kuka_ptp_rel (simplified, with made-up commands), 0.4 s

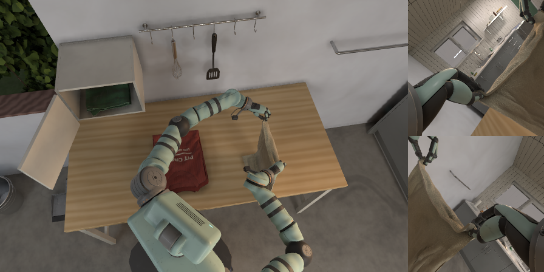R joints 65 20 -68 96 38 -112 123, 532 23 1167, 47 -4 -88, 88 -8 47, 0, tips 13 35 103, 19 45 105, 7 44 104. L joints 58 47 -45 50 138 -53 -52, 658 248 1167, 31 -35 -88, -58 67 -47, 0, tips 14 -37 103, 20 -45 106, 4 -43 105. Torso joints 453. Base. Camera -10 -124 2335, 29 36 -89, 79 -62 0

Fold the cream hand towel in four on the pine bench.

R: PTP_REL {A1 0.03, A2 0.07, A3 -0.03, A4 -0.11, A5 -0.03, A6 0.23, A7 -0.07}
L: PTP_REL {A1 0.13, A2 -0.20, A3 -0.02, A4 -0.35, A5 0.02, A6 -0.11, A7 -0.07}
SET_base({forward 1.0, left -0.6, turn_left 0.02})
